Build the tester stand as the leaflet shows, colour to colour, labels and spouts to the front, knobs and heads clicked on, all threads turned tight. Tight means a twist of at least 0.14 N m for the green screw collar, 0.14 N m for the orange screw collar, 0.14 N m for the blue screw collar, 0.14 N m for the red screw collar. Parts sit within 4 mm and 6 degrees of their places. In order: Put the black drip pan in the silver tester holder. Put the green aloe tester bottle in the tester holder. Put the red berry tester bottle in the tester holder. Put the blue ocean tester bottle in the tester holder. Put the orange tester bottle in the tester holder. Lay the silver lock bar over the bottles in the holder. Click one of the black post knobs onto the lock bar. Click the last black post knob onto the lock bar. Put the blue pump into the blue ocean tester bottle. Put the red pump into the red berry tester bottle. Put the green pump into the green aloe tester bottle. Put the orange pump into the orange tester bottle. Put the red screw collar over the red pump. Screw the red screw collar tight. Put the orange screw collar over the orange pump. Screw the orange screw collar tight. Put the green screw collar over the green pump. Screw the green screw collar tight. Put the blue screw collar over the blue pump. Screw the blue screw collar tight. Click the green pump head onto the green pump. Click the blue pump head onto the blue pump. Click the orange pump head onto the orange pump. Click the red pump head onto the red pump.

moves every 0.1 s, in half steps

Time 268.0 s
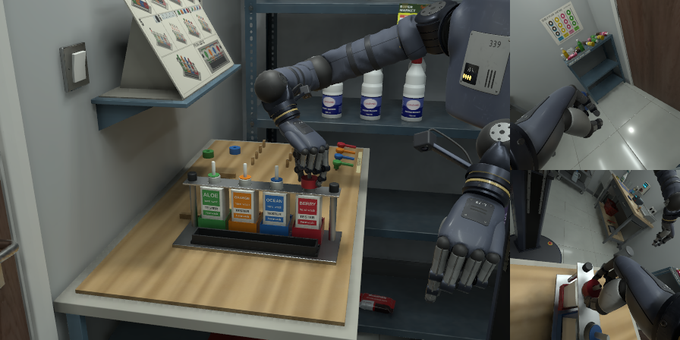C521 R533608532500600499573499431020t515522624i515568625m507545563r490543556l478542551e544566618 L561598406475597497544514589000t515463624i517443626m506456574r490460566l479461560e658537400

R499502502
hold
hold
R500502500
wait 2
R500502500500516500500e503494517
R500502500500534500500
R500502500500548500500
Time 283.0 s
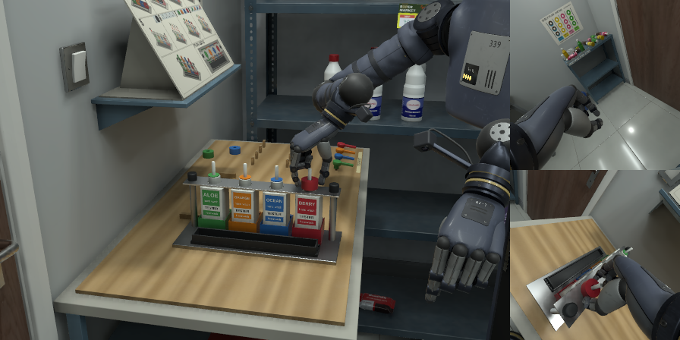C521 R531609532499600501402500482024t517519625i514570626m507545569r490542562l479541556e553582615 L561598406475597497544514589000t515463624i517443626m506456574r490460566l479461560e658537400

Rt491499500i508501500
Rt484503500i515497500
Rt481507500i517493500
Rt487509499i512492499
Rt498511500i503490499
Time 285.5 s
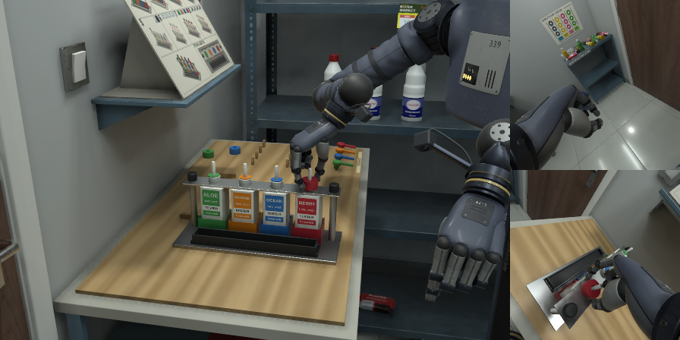C521 R531609532500600501402500482016t497524624i534565625m507545569r490542562l479541556e553582615 L561598406475597497544514589000t515463624i517443626m506456574r490460566l479461560e658537401

Rt510515499i492485497
Rt512510500i492489497
Rt512509500
Rt513509499i493490496
Rt513510498i492490496
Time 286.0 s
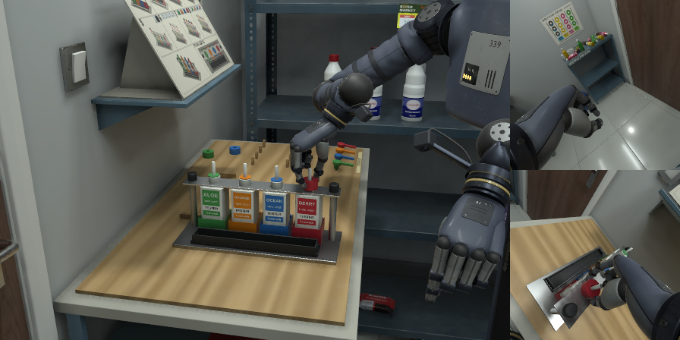C521 R531609532499600501402500482013t501526625i530562626m507545569r490542562l479541556e553582615 L561598406475597497544514589000t515463624i517443626m506456574r490460566l479461560e658537400

Rt514511497i492490495
Rt514512497i491489496
Rt514513497i492488496
Rt513515496i493487496
hold
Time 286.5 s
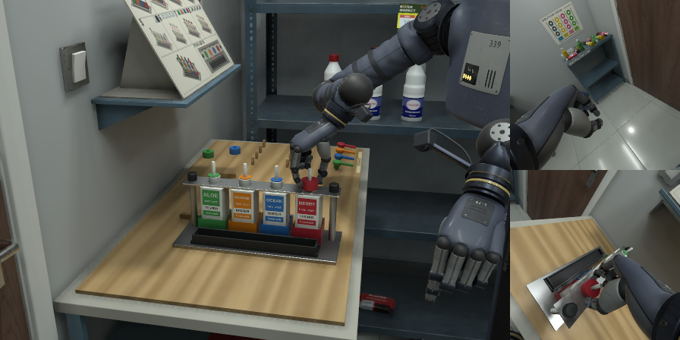C521 R531609533499600501402500482020t513521625i518567626m507545569r490542562l479541556e553582615 L561598406475597497544514589000t515463624i517443626m506456574r490460566l479461560e658537400

Rt504501499i496501500
Rt502498499i498504500
Rt501497500i498505500
Rt497498500i502504500
Rt490500500i510501500
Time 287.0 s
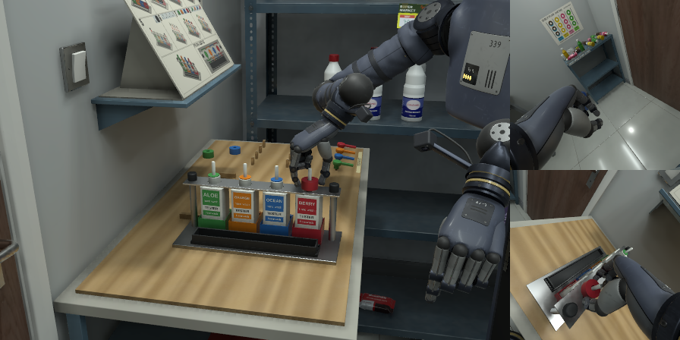C521 R531609532499600501402500482026t517518624i514572626m507545569r490542562l479541556e553582615 L561598406475597497544514589000t515463624i517443626m506456574r490460566l479461560e658537400

Rt483504500i517496500
Rt482507500i518492500
Rt489509500i510491499
Rt499512500i500489499
Rt508515499i493486497
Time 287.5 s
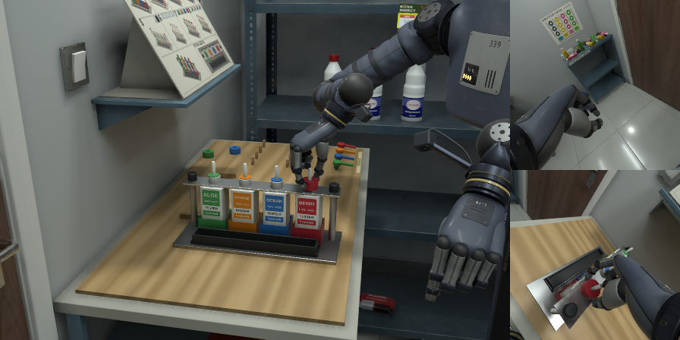C521 R531609532500600501402500482013t498526624i533563625m507545569r490542562l479541556e553582615 L561598406475597497544514589000t515463624i517443626m506456574r490460566l479461560e658537401

Rt510515498i492486496
Rt512510500i493489497
Rt512509499i492490496
Rt513509499i491490496
Rt514510498i491490496
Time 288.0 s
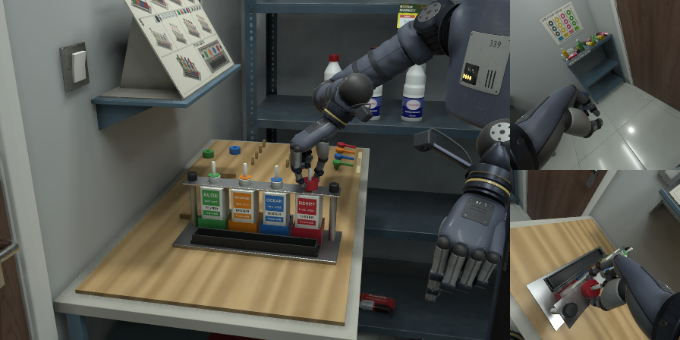C521 R531609532499600501402500482014t502525625i529563626m507545569r490542562l479541556e553582615 L561598406475597497544514589000t515463624i517443626m506456574r490460566l479461560e658537400

Rt514512497i491489496
Rt514513496i492489495
Rt513515496i493487496
Rt511516496
Ri498486496
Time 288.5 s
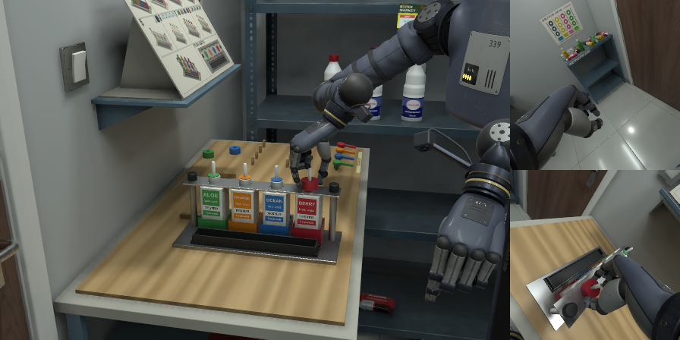C521 R531609533500600501402500482020t515521625i516568626m507545569r490542562l479541556e553582615 L561598406475597497544514589000t515463624i517443626m506456574r490460566l479461560e658537400

Rt502499500i498502500
Rt501496500i499505500
Rt499496500i500505500
Rt493498500i507503500
Rt485502500i514498500
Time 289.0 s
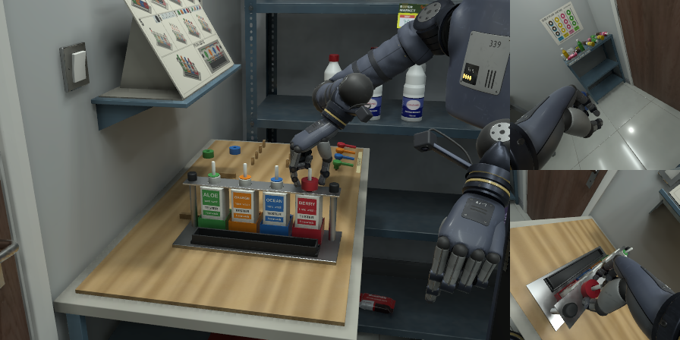C521 R531609532499600501402500482026t516518625i516572626m507545569r490542562l479541556e553582615 L561598406475597497544514589000t515463624i517443626m506456574r490460566l479461560e658537400

Rt481506500i518493500
Rt485509499i513491499
Rt495511499i504490499
Rt505514499i496488498
Rt510515499i492486497
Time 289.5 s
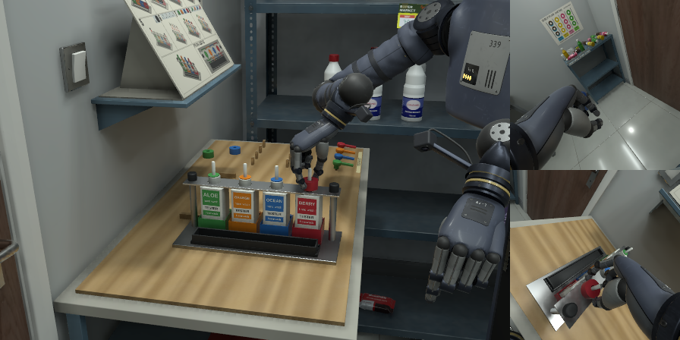C521 R531609532500600501402500482011t498527624i533562625m507545569r490542562l479541556e553582615 L561598406475597497544514589000t515463624i517443626m506456574r490460566l479461560e658537400

Rt513510500i493489497
Ri493489496
R500502500t513509499i492489496
Rt513510498i491489496
Rt514511497i491489495
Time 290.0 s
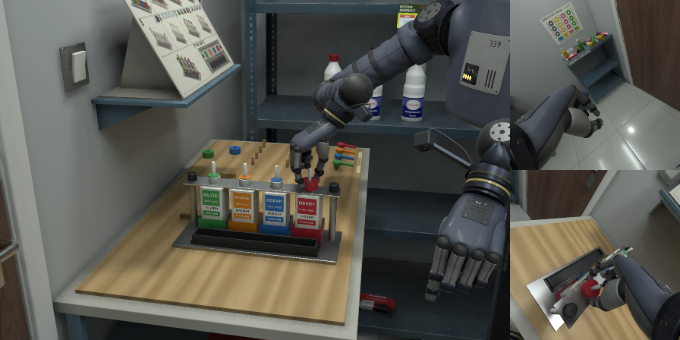C521 R531609532499600501402500482015t503524625i528564626m507545569r490542562l479541556e553582615 L561598406475597497544514589000t515463624i517443626m506456574r490460566l479461560e658537400

Rt514512497i491489496
Rt514514496i493488495
Rt512515496i493487496
Rt510516496
Rt504500500i497501500
